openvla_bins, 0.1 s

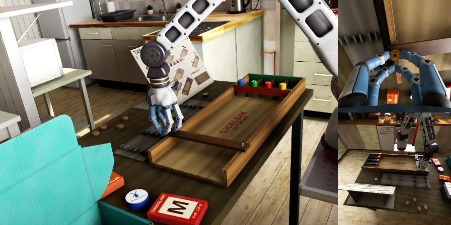R -8 53 1058, 12 91 39, 74 18 -64, 18, tips 18 -16 145, 18 18 146, -18 4 145, -18 -5 145. Base. Camera 543, -12 -91 -39

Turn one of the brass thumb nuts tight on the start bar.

127 127 131 132 167 145 8 128 128 128 128 128 128 128 128 128 128 128 128 128 128 128
